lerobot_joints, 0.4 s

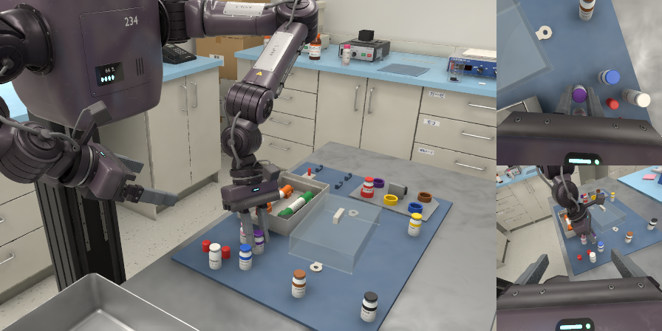R joints -20 59 23 137 -67 20 -121, 351 -143 1072, 19 84 -51, 95 -28 -11, 110. L joints 93 27 -118 111 -52 -23 -37, 447 42 890, 31 -15 -94, -43 -90 0, 23. Torso joints 779. Base. Camera 868 -600 1420, -52 74 -43, 82 57 0
{"right_j1.pos": -19.8, "right_j2.pos": 59.0, "right_j3.pos": 23.3, "right_j4.pos": 136.6, "right_j5.pos": -66.6, "right_j6.pos": 19.7, "right_j7.pos": -120.8, "right_grip.pos": 100, "left_j1.pos": 93.0, "left_j2.pos": 26.9, "left_j3.pos": -117.8, "left_j4.pos": 111.2, "left_j5.pos": -52.1, "left_j6.pos": -23.1, "left_j7.pos": -36.7, "left_grip.pos": 21, "t1.pos": 779.4, "forward.pos": 0.0, "left.pos": 0.0, "turn_left.pos": 0.0}

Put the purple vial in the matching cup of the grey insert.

{"right_j1.pos": -19.8, "right_j2.pos": 59.0, "right_j3.pos": 23.3, "right_j4.pos": 136.7, "right_j5.pos": -66.6, "right_j6.pos": 19.6, "right_j7.pos": -120.8, "right_grip.pos": 100, "left_j1.pos": 96.7, "left_j2.pos": 29.7, "left_j3.pos": -115.0, "left_j4.pos": 114.8, "left_j5.pos": -57.2, "left_j6.pos": -20.8, "left_j7.pos": -31.8, "left_grip.pos": 17, "t1.pos": 779.4, "forward.pos": 0.1, "left.pos": 0.1, "turn_left.pos": 0.0}
